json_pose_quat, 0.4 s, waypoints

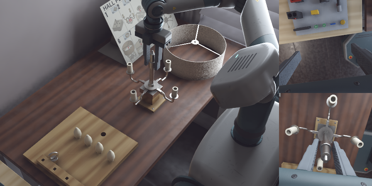R 542 -327 208, 0 0 -100, -100 -2 0, 36. L 388 488 359, 0 0 -100, 0 -100 0, 128. Base. Camera -60 542 1127, 42 -56 -71, -79 -61 0
{"right": {"position": [0.542, -0.327, 0.208], "rotation": [0.002, 0.713, -0.702, 0.000], "gripper": 0.036}, "left": {"position": [0.388, 0.488, 0.359], "rotation": [0.001, 1.000, 0.001, -0.001], "gripper": 0.128}, "base": [0.000, 0.000, 0.000]}

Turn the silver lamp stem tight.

{"right": {"position": [0.542, -0.327, 0.209], "rotation": [-0.001, 0.967, -0.253, 0.001]}, "left": {"position": [0.387, 0.488, 0.359], "rotation": [0.001, 1.000, 0.001, 0.000]}}
